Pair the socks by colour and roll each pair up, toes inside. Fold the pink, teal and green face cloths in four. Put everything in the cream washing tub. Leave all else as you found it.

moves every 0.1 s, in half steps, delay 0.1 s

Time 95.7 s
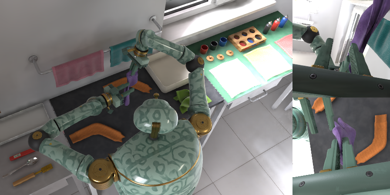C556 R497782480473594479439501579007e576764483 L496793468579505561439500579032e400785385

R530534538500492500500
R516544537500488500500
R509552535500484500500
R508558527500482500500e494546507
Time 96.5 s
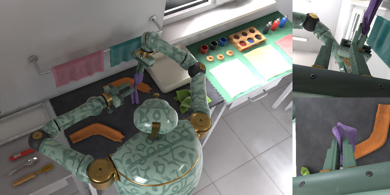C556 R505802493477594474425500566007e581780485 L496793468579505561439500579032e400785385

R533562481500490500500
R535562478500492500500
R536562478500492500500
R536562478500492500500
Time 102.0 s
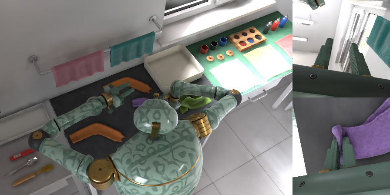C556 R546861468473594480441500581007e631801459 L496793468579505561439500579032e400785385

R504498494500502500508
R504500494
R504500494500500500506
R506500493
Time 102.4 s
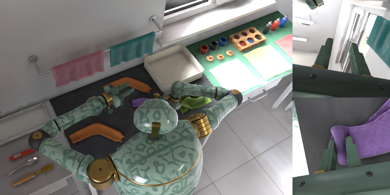C556 R546861467473594480442500581024e631800459 L496793467579505561439500579032e400785385

R506500493500500500505
R504500494
R503502492500500500506
R503502492
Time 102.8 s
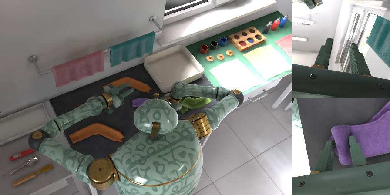C556 R547861466473594480442500581035e632799458 L496793467579505561439500579032e400785385

R504502494500500500506
R504500494
R504500494500500500505
R504500494
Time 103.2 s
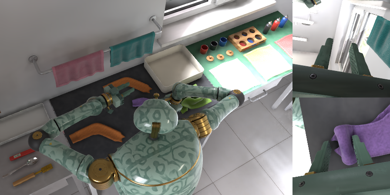C556 R548861465473594480441500581046e633799457 L496793468579505561439500579032e400785385

R504502494
hold
hold
hold
R498492501
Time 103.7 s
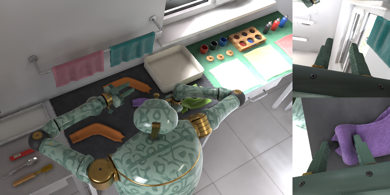C556 R549862464473594480442500581046e634798457 L496793468579505561439500579032e400785385

R497486503500500500503
R496478506
R493474509498500501500
R490472512
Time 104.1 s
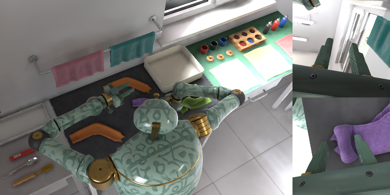C556 R548858465473594480442500581049e633798457 L496793468579505561439500579032e400785385

R488472513
R492478512
R494484507
R497492503
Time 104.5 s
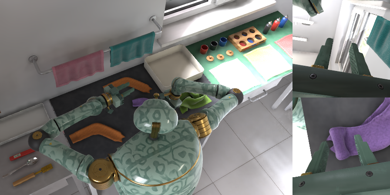C556 R546853468472594479441501581049e632798459 L496793468579505561439500579032e400785385

hold
hold
hold
R502500499504500494500
R504502500510500488495
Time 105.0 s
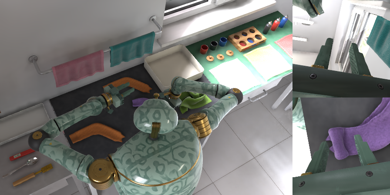C556 R546853468472594479441500581049e631798460 L496793468579505561439500579032e400785385

R505502502516500479500
R506504504520502475490
R506504504522502472500
R506506504520502475500
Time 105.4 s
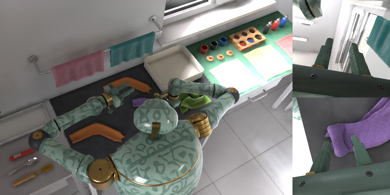C556 R547853469485598489442500581039e627801463 L496793468579505561439500579032e400785385

R503510503514500482500
R503518501508500488496
R501524502
R500526500
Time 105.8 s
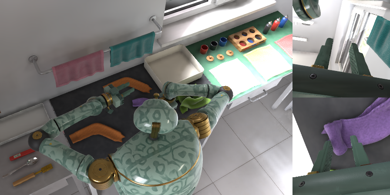C556 R547856470499600500442499582035e621804467 L496793468579505561439500579032e400785385

R500520500
R500514500
R500508500
hold
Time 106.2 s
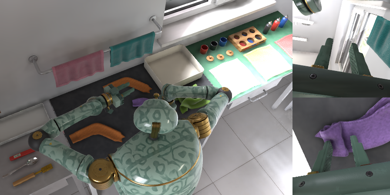C556 R547860470500600500442500582035e620807466 L496793468579505561439500579032e400785385

R502500499500500500497
R502498499500500500509
hold
hold
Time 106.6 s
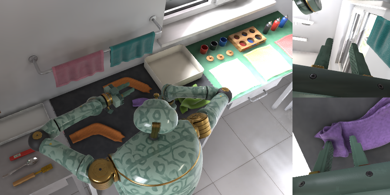C556 R548861470500600500442500582034e621807466 L496793468579505561439500579032e400785385

hold
hold
R499500498
R499502498
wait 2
R500502500
hold
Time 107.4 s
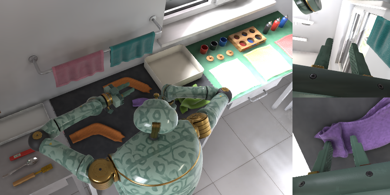C556 R547861470500600500442500582034e621807466 L496793468579505561439500579032e400785385

hold
hold
R501502497500500500506
hold
R503502497500500500511
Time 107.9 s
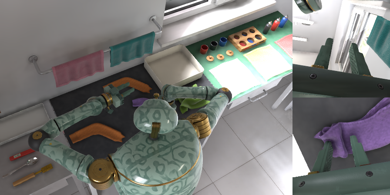C556 R547862470500600500442500582040e620807466 L496793467579505561439500579032e400785385

hold
R503500497500500500506
hold
R503502497500500500506
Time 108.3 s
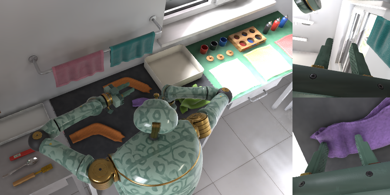C556 R548862469500600500442500582050e621807466 L496793467579505561439500579032e400785385

hold
R501502497502500499505
R501502497
R502500495500500500506
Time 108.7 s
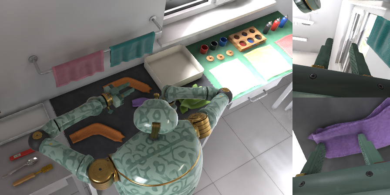C556 R548862469500600500442500582061e621807466 L496793467579505561439500579032e400785385

hold
R501502497501500502506
R501502497
R503502497500500500505
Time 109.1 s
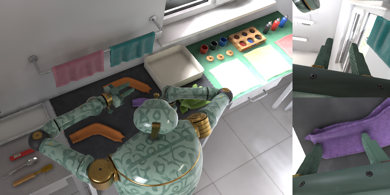C556 R549862468500600500442500582073e621807465 L496793467579505561439500579032e400785385

R503502497
hold
hold
R500496500
R499490498503498501497
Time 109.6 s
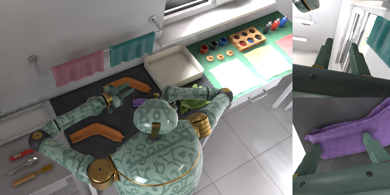C556 R549862468500600500442500582077e622807465 L496793467579505561439500579032e400785385

R499486498
R498482501500498500490
R496484506500500500492
R493490509500500500490
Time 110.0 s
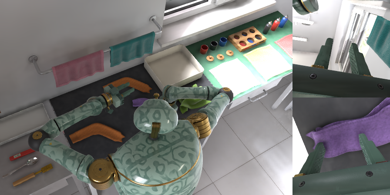C556 R549859468500600500441500581064e622806466 L496793467579505561439500579032e400785385

R491496510
R491500510500500500491
R493508509
R496512506
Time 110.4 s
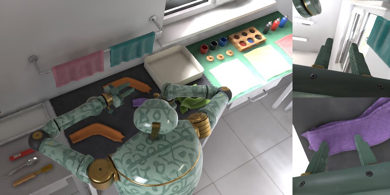C556 R547858470500600500441500581050e620806467 L496793468579505561439500579032e400785385

R499514503
R500512500
hold
hold
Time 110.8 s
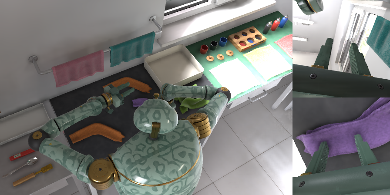C556 R546861471500600500442500581050e619807467 L496793468579505561439500579032e400785385

hold
R501502497
R501504497
R500506500
R500506500
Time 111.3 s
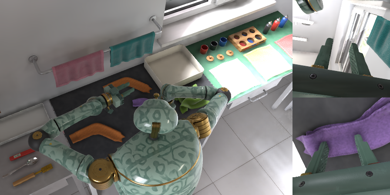C556 R547862471500600501442499581050e620808467 L496793468579505561439500579032e400785385

R500506500
hold
R500504500500500500494
R499506503
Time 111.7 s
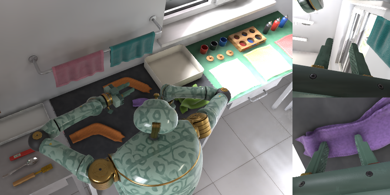C556 R546863471500600500442500581050e619808466 L496793467579505561439500579032e400785385

R497504503500500500492
R496504506
R496506506500500500495
R496506506
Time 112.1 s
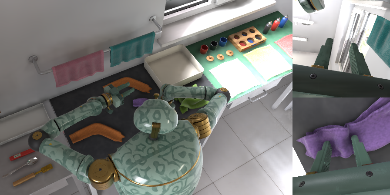C556 R546863471500600500442500581038e619808467 L496793467579505561439500579032e400785385

R496504506500500500494
R497504508
R497506508501500502495
R496506506
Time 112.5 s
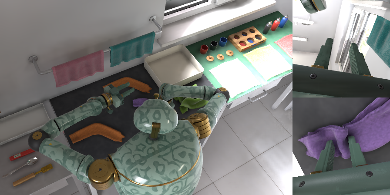C556 R545863473500600500441500581027e618809467 L496793467579505561439500579032e400785385

R496504506502500499494
R496504506
R496506506500500500494
R497506508
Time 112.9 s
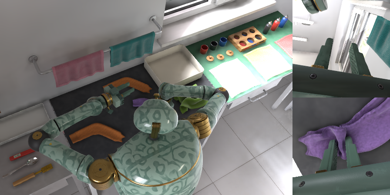C556 R544863474500600501441499581016e617809468 L496793467579505561439500579032e400785385

R497504508500500500496
R497504508
R498506505
hold
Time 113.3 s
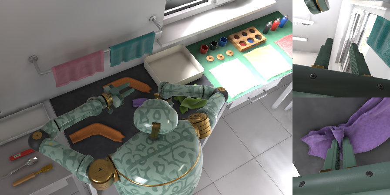C556 R543863475500600500441500581007e616809468 L496793467579505561439500579032e400785385

hold
hold
hold
hold
hold
R500504500
hold
R500506500
hold
hold
hold
hold
hold
hold
hold
hold
R500504500
hold
R500506500
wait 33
L500504500
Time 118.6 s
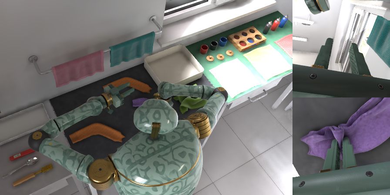C556 R543863475500600501441499581007e616809468 L496793467579505561439500579032e400785385

L499520503
L498546505500498500500
L500572504
L500582500500496500500
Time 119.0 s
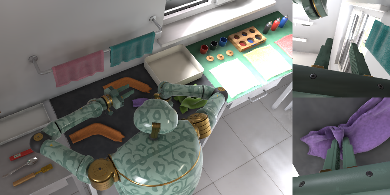C556 R543863475500600501441499581007e616809468 L496799468579505561439500579032e400790385

L501574497
L501548497500498500500
L501522497
hold
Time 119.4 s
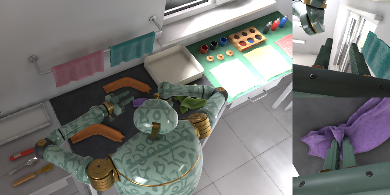C556 R543863475500600501441499581007e616809468 L496812468578505563437500578032e402803383

L500500500
hold
R500500500
R500498500
R499494503
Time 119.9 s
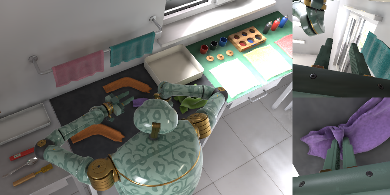C556 R543862475500600500441500581007e616809468 L496813467578505563437500578032e402803383

R499484503500502500500
R496474501
R494464502
R493456503
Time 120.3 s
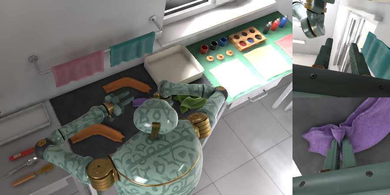C556 R543860476500600500442500581007e616808469 L496813468578505563437500578032e402803383

R487448505
R481442507
R474436510500498500500
R470432511500496500500
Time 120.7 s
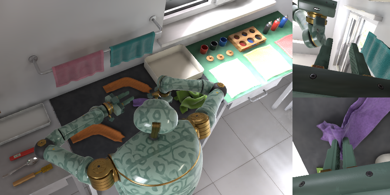C556 R540849477500600500442500581007e613803473 L496812468578505563437500578032e402803383

R468430512
R466428513500498500500
R465426514498496501500
R466428513
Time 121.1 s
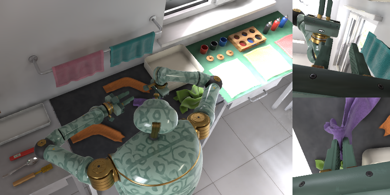C556 R534834480500600501440500580007e605795478 L496813468578505563437500578032e402803383

R466426513500498500500
R464428512500498500500
R461432511500496500500
R461434511
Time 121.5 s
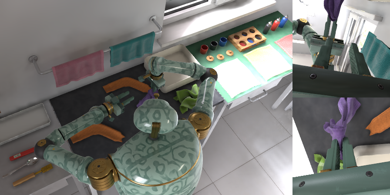C556 R526819482500600500439500579007e596785482 L496812468578505563437500578032e402803383

R459440509
R456444508
R453448507e457444499
R453448505e455442496
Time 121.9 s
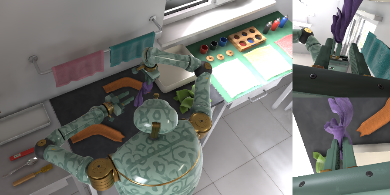C556 R517806485500600500438500578007e587775484 L496813468578505563437500578032e402803383

R453448505e455450494
R452452503
R455460500
R459466494
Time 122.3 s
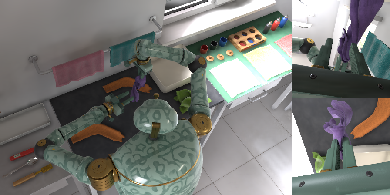C556 R507796486500600500438500578007e577764483 L496813468578505563437500578032e402803383

R466476489
R472484489
R481492490
R488498490
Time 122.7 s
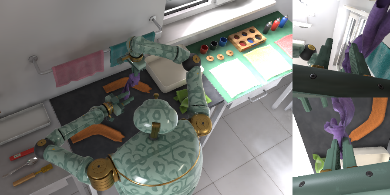C556 R500790485500600500438500578007e569759481 L496813468578505563437500578032e402803383

R495500493
R499500496501498502500
hold
hold
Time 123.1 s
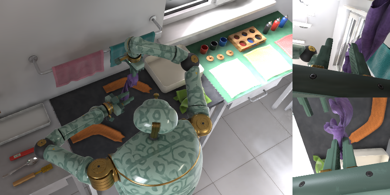C556 R498790484500600501438500578007e567759481 L496813468578505563437500578032e402803383

R502498499
hold
hold
hold
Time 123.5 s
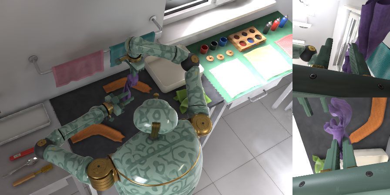C556 R498790484500600501437499578007e568759481 L496813468578505563437500578032e402803383

hold
hold
hold
hold
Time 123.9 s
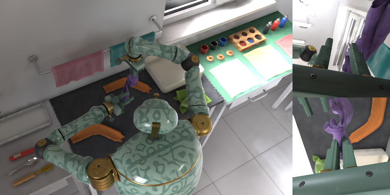C556 R498790484500600501437499578007e568759481 L496813468578505563437500578032e402803383

hold
hold
hold
hold
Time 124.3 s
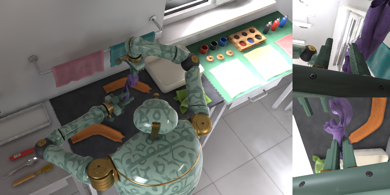C556 R498790484500600501437499578007e568759481 L496813468578505563437500578032e402803383

hold
hold
R493498494
R487498488
R480498480499500498500
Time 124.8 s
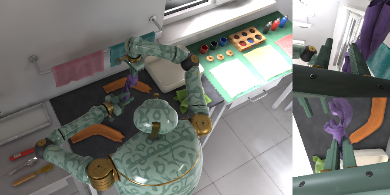C556 R497790483500600501437499578007e567759481 L496813468578506563437500578032e402803383

R474498476
R471496475
R471496475
R475496473
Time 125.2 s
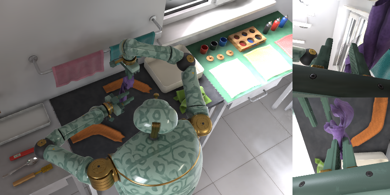C556 R492790478501600500437500578007e562757480 L496813468578505563437500578032e402803383

R479496474
R486498473498500501500
R491498476
R498500477
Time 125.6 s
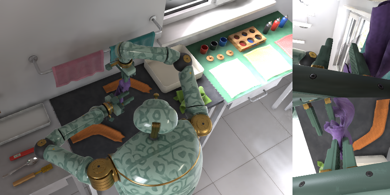C556 R488789473501600500438501578007e558756478 L496813468578505563437500578032e402803383

R505504481
R509508484e504514505
R506512489e505518507
R502516495e502514506
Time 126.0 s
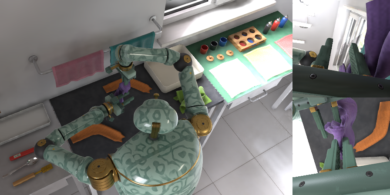C556 R488791469500600499437501578007e558756479 L496813468578505563437500578032e402803383

R500518496
R501522497
R499520498
R500516500
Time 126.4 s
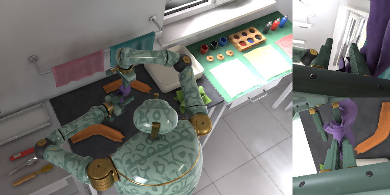C556 R489795469500600499437501578007e558759480 L496813468578505563437500578032e402803383

R499512498
hold
hold
hold
